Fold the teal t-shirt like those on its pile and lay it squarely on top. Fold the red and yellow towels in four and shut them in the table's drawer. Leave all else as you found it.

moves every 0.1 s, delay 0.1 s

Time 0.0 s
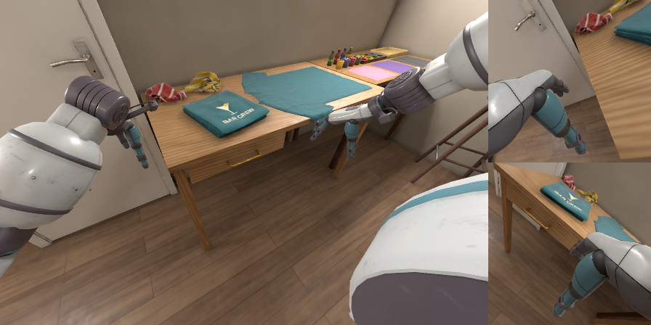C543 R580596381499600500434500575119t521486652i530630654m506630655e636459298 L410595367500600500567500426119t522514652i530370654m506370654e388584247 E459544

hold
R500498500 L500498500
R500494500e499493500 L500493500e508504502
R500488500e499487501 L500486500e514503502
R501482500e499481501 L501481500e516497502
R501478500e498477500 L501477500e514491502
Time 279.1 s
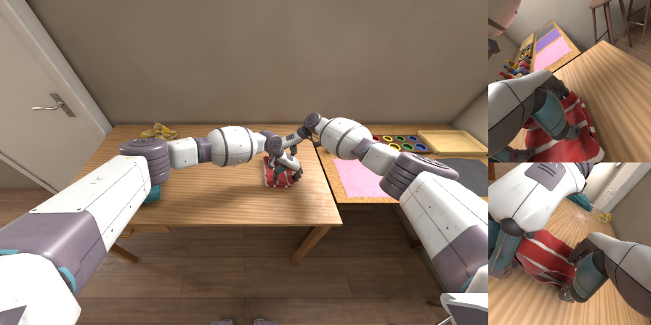C548 R553675419495600500400495503068t521514653i529602655m506602655e610590321 L552676385494600500400494496068t521486653i530398655m506398655e434590335 E500549

L500500500
R500500499500500501500 L501500500500500502500
R501498499500500503500 L502498500500500504500
R504497500500500506500 L504496500500500506500
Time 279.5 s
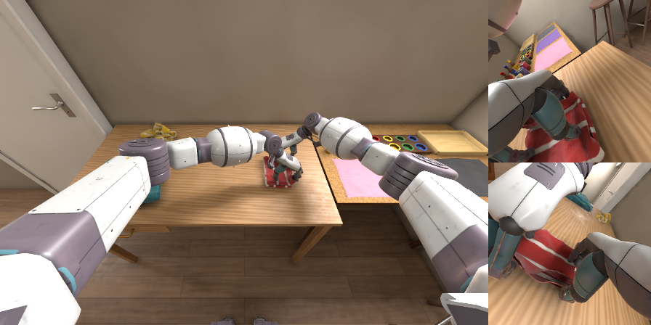C548 R553675419494600500400494503068t521514653i529602655m506602655e610590321 L552676385495600500400495496068t521486653i530398655m506398655e434590335 E500549

R506496500500500507500 L506495500500500507500
R507495500500500508500 L508494500500500508500
R509492500500500508500 L510492501500500509500
R514491500500500508500 L516489500500500508500
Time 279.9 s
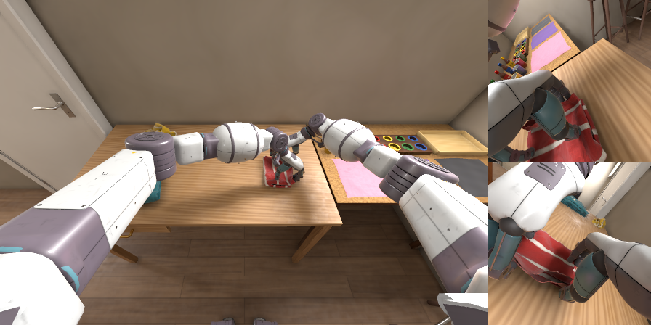C548 R555673419485599500401485503068t521514653i529602655m506602655e611592319 L553674385485599500401485496068t521486653i530398655m506398655e440586337 E500549

R521490500500500506500 L523487500500500506500
R523486500 L524484500e524487505
R519481501500500500500 L518478500500500499500e511487505
R512475501500500497500 L509472501501500496500
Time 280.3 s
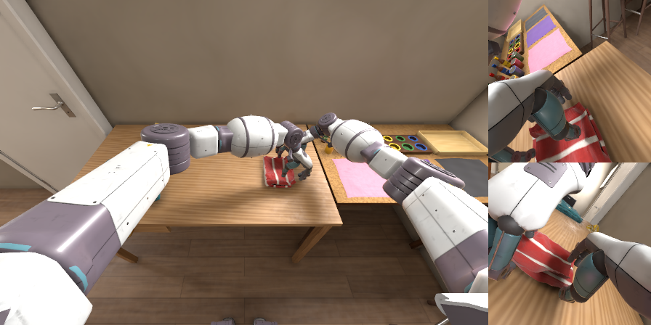C548 R562669419477597500403477503068t521514653i529602655m506602655e614592318 L561669385477597499403477496068t521486653i530398655m506398655e451581339 E500549

R505471500499500495500e515481499 L503469500500500495500
R501470500499500495500e514480500 L499469498500500494500
R500470501500500495500 L497470498500500494500
R499473501500500495500 L493474497499500495500
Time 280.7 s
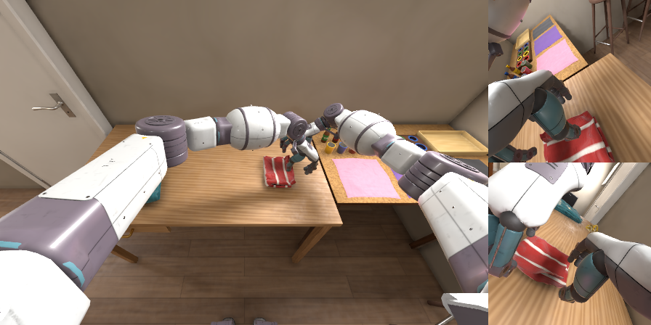C548 R565658419482598500402482503068t521514653i529602655m506602655e620585317 L564657385483599500402483496068t521486653i530398655m506398655e448576341 E500549

R497475502500500494500 L490476496499500495500
R496476503500500495500 L487477497500500495500
R495477503500500496500 L486480496500500496500e476493500
R494481502499500496500 L486483496499500496500e478493499
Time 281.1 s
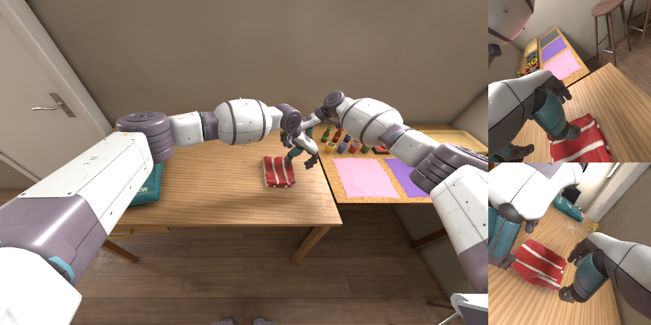C548 R564647420490599501401490503068t521514653i529602655m506602655e623579318 L560647384490600500401490496068t521486653i530398655m506398655e437574341 E500549

R495483503500500497500 L487486496499500497500
R496488503500500498500 L490489497
L495496498500500499500
hold
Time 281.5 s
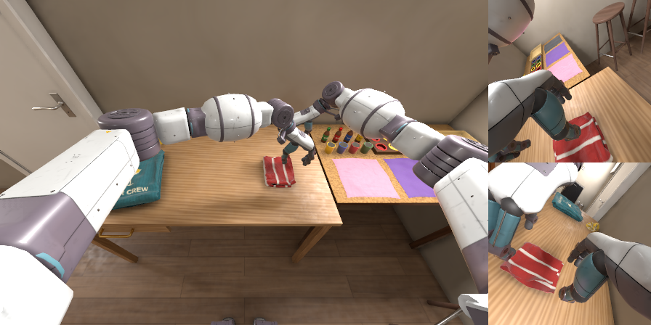C548 R563640421494600500400494503068t521514653i529602655m506602655e623575320 L556641382495600500400495496068t521486653i530398655m506398655e430571341 E500549

R501500500
L501499501
hold
hold
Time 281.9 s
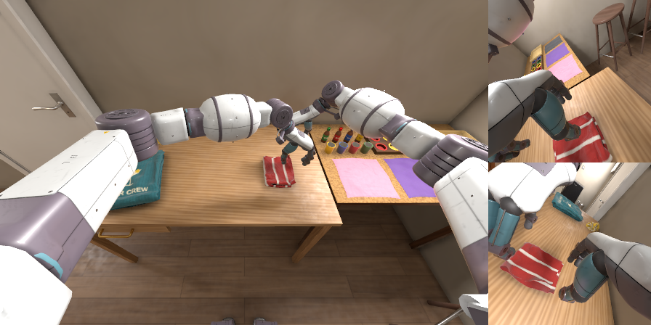C548 R562640421494600500400494503068t521514653i529602655m506602655e623575319 L555640382495600500400495496068t521486653i530398655m506398655e429571341 E500549

R500501499
hold
hold
hold
